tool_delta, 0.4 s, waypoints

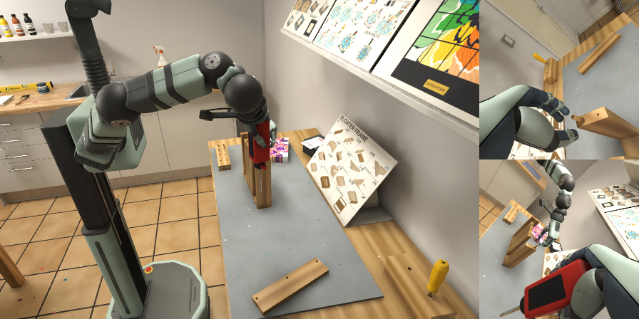R 12 343 644, 3 99 15, 26 -15 95, 25, tips -17 18 97, 17 51 103, 6 61 105, -12 60 102. L 58 527 946, 0 100 0, -61 0 79, 21, tips 13 -23 105, 20 -56 106, 6 -56 105, -8 -34 55. Base. Camera 816, -3 53 85, 100 7 0

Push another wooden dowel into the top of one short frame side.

R500500499500500500485t524546482i500479489m499485494r502490497 L499501500500500500501t500499500i500501500m500500500r500500500 B500500500
